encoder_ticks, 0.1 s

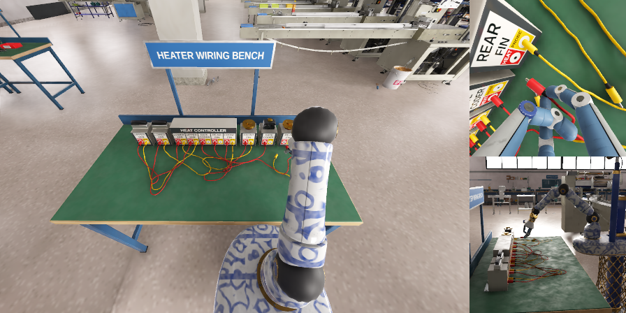R joints 4 41 -22 95 48 33 116, 630 -157 65, 40 5 -91, -91 -11 -41, 14, tips 0 27 99, 9 1 146, -9 1 146. Torso joints 540. Base. Head 0 49. Camera 18 151 711, 66 0 -75, 0 -100 0
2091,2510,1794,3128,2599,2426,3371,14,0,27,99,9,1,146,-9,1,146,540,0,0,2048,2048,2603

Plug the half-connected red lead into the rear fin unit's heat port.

2062,2560,1774,3084,2616,2395,3451,0,0,27,99,-1,-1,141,1,-1,141,540,0,0,2048,2048,2603
